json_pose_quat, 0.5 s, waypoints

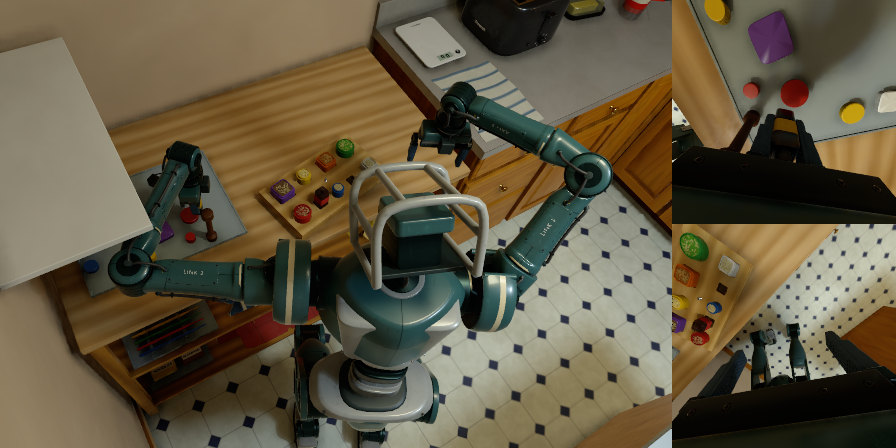R 386 -123 291, 1 0 -100, 0 -100 0, 110. L 346 477 90, 1 0 -100, 100 6 1, 26. Base. Camera -431 215 1299, 52 -8 -85, 0 -100 10
{"right": {"position": [0.386, -0.123, 0.291], "rotation": [0.002, 1.000, 0.000, 0.004], "gripper": 0.110}, "left": {"position": [0.346, 0.477, 0.090], "rotation": [0.001, 0.687, 0.726, 0.004], "gripper": 0.026}, "base": [0.000, 0.000, 0.000]}

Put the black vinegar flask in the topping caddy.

{"left": {"position": [0.423, 0.293, 0.100], "rotation": [0.004, 0.819, 0.574, 0.000], "gripper": 0.001}}
